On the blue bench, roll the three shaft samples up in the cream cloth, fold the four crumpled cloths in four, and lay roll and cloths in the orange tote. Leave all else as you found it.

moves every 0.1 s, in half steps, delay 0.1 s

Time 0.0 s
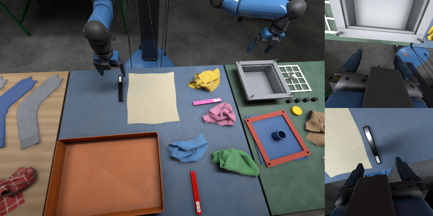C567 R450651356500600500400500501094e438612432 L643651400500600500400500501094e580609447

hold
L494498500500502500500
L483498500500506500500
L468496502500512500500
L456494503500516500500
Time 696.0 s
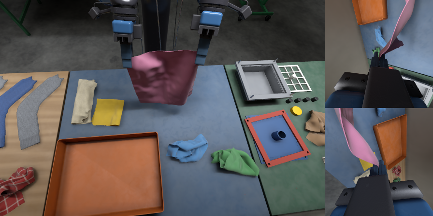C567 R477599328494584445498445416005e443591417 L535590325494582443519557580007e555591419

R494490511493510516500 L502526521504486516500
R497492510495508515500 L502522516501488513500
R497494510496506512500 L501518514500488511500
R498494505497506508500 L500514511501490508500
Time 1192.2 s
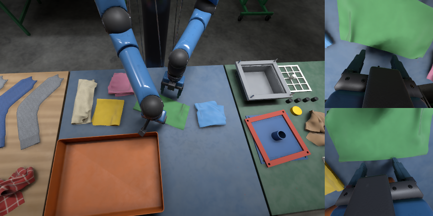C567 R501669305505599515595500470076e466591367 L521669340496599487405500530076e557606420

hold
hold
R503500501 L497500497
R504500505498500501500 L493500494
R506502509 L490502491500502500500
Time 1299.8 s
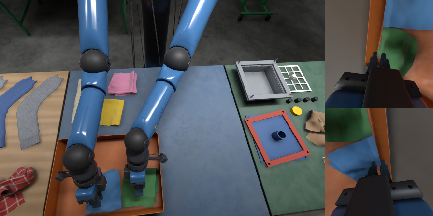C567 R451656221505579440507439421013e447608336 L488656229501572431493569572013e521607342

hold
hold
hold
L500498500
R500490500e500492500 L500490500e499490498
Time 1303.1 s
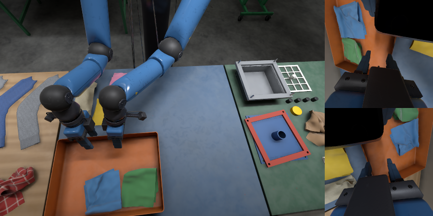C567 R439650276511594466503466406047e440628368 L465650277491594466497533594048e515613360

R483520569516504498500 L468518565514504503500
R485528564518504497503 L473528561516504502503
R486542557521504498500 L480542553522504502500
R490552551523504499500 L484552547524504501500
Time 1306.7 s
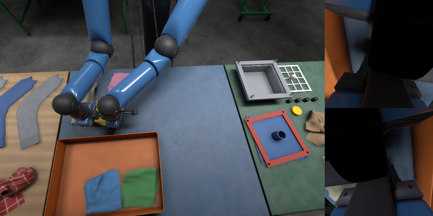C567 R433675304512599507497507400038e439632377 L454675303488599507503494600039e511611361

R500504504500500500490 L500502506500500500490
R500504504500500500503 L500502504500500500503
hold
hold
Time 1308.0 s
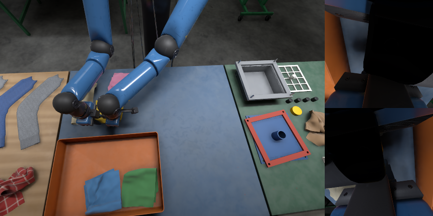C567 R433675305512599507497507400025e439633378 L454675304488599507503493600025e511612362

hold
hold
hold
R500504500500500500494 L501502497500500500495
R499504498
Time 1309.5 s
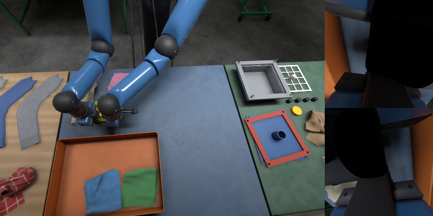C567 R433674303512599503497503400022e439633378 L454675304488599508503493600013e511612361

R500502489491500499500
R500502489489500500508
R500502489492500501500
R499502492494500500500
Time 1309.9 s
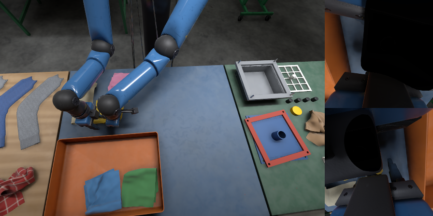C567 R433674301512599496497497400050e439633379 L454675304488599508503493600013e511612361

R500496494
R501490502498500501496
R501486513502500499500
R501484523504500499491
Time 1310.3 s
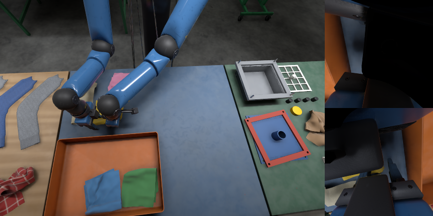C567 R433673301511599495497495400050e439634380 L454675304488599508503493600013e511612361

R501490530504500500500
R501496530504500500500
R500498517
hold
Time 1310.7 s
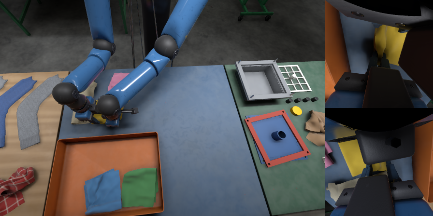C567 R433671307512599498497498400041e440635383 L454675304488599508503493600013e511612361

hold
R500500500
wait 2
R499508503502500499500
R500516504504500500500
R499516503504500500500
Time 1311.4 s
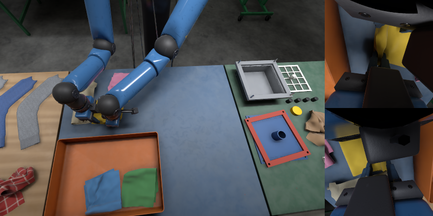C567 R433672307512599499497499400041e440635384 L454675304488599508503493600013e511612361

R500514500504500500500
R500510500
R500508500
R500506500
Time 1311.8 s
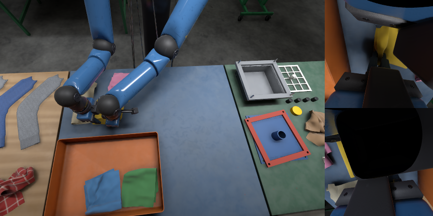C567 R433674307512599501497502400041e440635383 L454675304488599508503493600013e511612361

hold
hold
R500506500500500500493
R501506502500500500490
R501506504
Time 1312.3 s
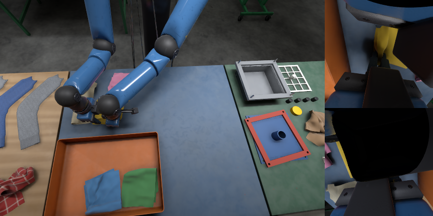C567 R433674307511599501497501400041e440635383 L454675304488599508503493600013e511612361

R500506506502500499490
R500506506502500499490
R500506506501500497490
R501506508
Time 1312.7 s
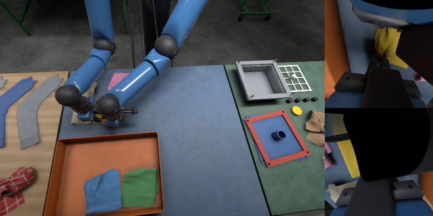C567 R433674308512599501497501400031e440635384 L454675304488599508503493600013e511612361

R499506509
R500506506500500500497
hold
hold
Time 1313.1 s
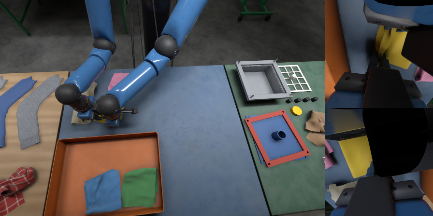C567 R433674309512599500497501400020e440636385 L454675304488599508503493600013e511612361

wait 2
R499506503502500499495
R500506504502500499490
R500506506
hold
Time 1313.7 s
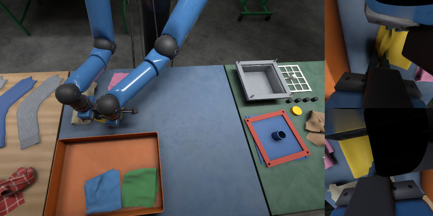C567 R433674309512599501497501400012e440636385 L454675304488599508503493600013e511612361

R500506504
R500506504502500499494 L500502500500500500493
R500504504503500501494 L500502500500500500493
R499504503503500501495 L500504500500500500493
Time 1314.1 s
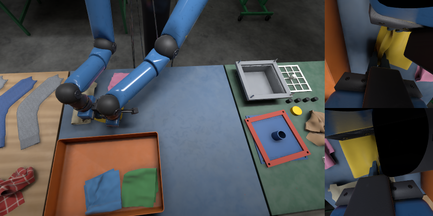C567 R433674310512599501497501400009e440636385 L454675304488599508503493600013e511612361

R499504503500500500495
R499504503500500500495 L501502497498500501494
L501502497498500501494
L501504497500500500494
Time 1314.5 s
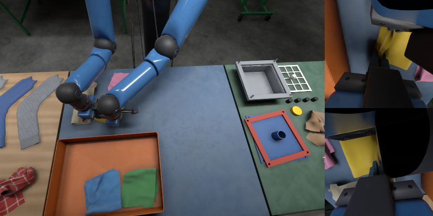C567 R433674310512599501497501400004e440636386 L454675304488599507504493600011e512612362

hold
hold
R498506501502502499490
hold
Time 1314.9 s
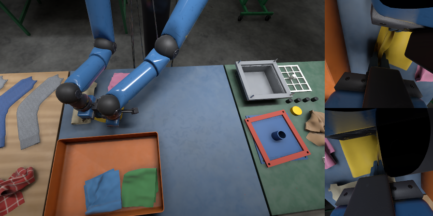C567 R433674310512599501497501400004e440636386 L454675304488599508504493600011e512612361

hold
R498502501500500500500 L501500497497498499500
R500498500498498501500 L501494497496498500500
R499492498496498501500 L501488497492498501500
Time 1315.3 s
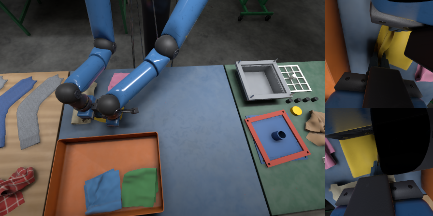C567 R433674310512599501497501400003e440636386 L454675304488599507503493600011e512612362

R499486496494498500500 L501484497489498500500
R499480496491496499500 L500480496487498499500
R500478494489496500500 L500476496487496499500
R499478492490496502500 L502478495487496501500
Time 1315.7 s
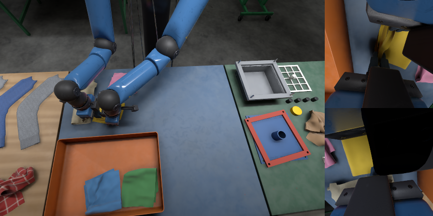C567 R433671309512599496499497400003e440636386 L454672303488599499502501600011e513615365

R501482491492496501500 L502482495489496500500
R501488493 L502488495491496499500
R500492494496498500500 L500492496494498500500
L499494498
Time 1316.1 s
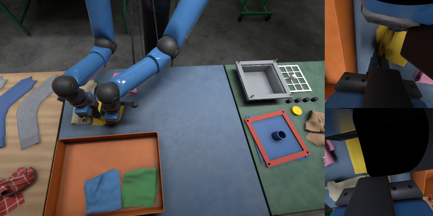C567 R433667307512599491502491400003e440636387 L455668302488599490498510600011e514618368

hold
hold
hold
R500512500504506500500 L501514497509502501500
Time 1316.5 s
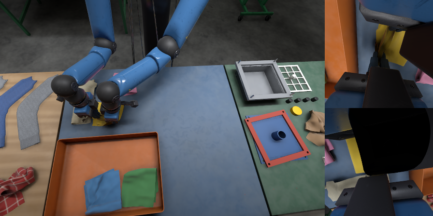C567 R433667307512599490502489401003e440636387 L455667302488599490498510599011e514618368

R500524500507510501500 L500528496519504499500
R500526500506508500500 L500528496519506499500
R499520498504504500512 L501522497515508500500
R500512496 L500512500
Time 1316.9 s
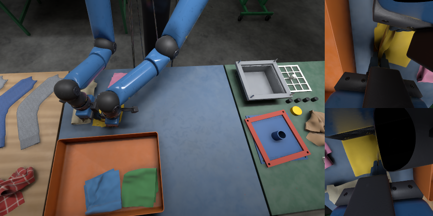C567 R433672307512599494497494400003e440636386 L455673301488599503503497600011e512612362

R501504491502500499529
R499500487
R499498486504500500533
R500498485507500501500
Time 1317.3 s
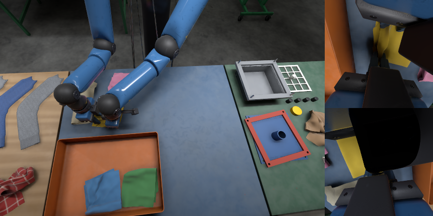C567 R433673305512599495497496400035e440635384 L455673301488599504503497600011e512612361

R500496485508500499515
R500496489508500499500
R500498496509500501500
hold
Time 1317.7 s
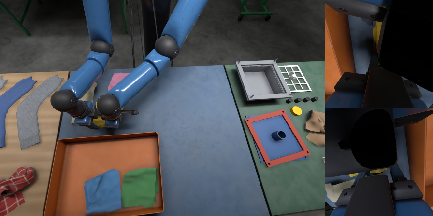C567 R433672302512599502496502400057e439633378 L455673301488599504503497600011e512612361

hold
hold
R500500500
R500502500502500499500
R500506500506500500500
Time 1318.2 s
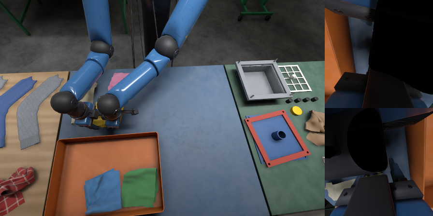C567 R433672302512599503496504400057e439632377 L455673301488599504503497600011e512612361

R500510500508500499500
R501510502506500500500
R499508503504500500500
R500506500
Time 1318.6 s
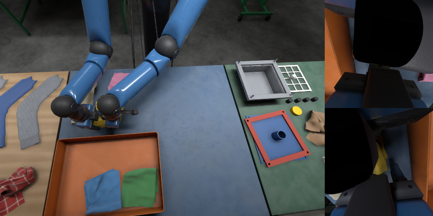C567 R433674302512599508496509400057e439631375 L455673301488599504503497600011e512612361

hold
hold
hold
R500502500502500499495
hold
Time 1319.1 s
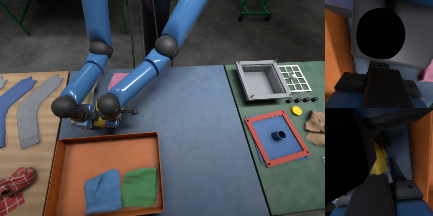C567 R433675302512599509496509400057e439631374 L455673301488599504503497600011e512612361

hold
hold
R500502500500500500494
hold
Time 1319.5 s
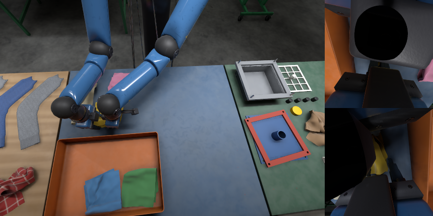C567 R433675302512599509496510401052e439631374 L455673301488599504503497600011e512612361

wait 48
R501502502500500500490
R501504502500500500490
R500504500500500500490
hold
hold
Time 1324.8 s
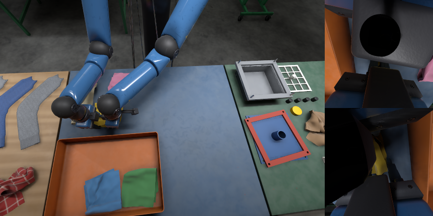C567 R433675302512599509496509400041e439631374 L455673301488599504503497600011e512612361

R501502502500500500503
R501502502500500500496
hold
hold
R500504500500500500492
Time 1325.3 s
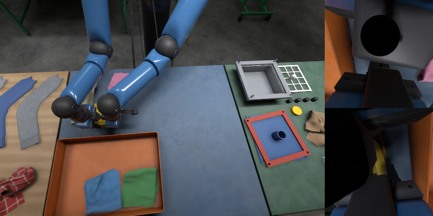C567 R433675302512599509496509400039e439631374 L455673301488599504503497600011e512612361

hold
R500502500
R500502500499500498496
hold
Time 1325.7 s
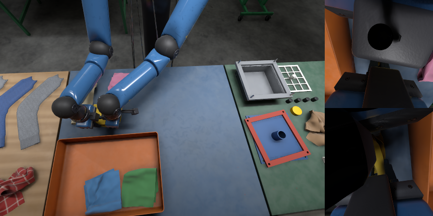C567 R433675302512599509496510401032e439631374 L455673301488599504503497600011e512612361

hold
hold
R500504500500500500493
hold
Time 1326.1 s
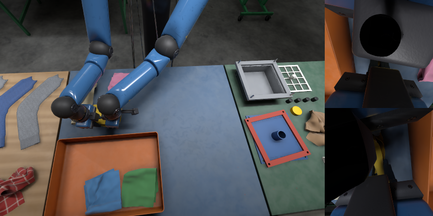C567 R433675302512599509496510401021e439631374 L455673301488599504503497600011e512612361

hold
R499504498
R499504498498500501494
hold
hold
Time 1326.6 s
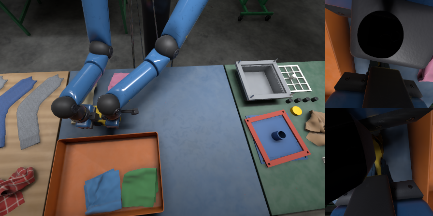C567 R433675302512599509496509401016e439631374 L455673301488599504503497600011e512612361

hold
R500504500500500500494
hold
hold
hold
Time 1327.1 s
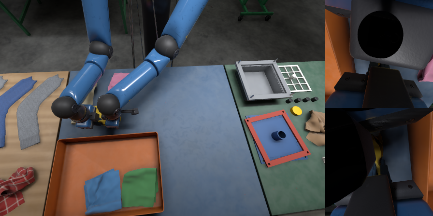C567 R433675302512599509496509401013e439631374 L455673301488599504503497600011e512612361

R499504503499500498494
R499504503499500498494
R500504500500500500495
R500504500500500500495
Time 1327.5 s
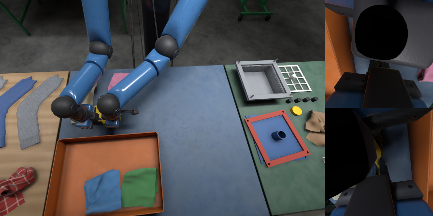C567 R433675302512599509497509400010e439631374 L455673301488599504503497600011e512612361

R501504502500500500495
hold
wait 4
R500500500497500499500 L500498500
R500496500496498500500 L500494500497500499500
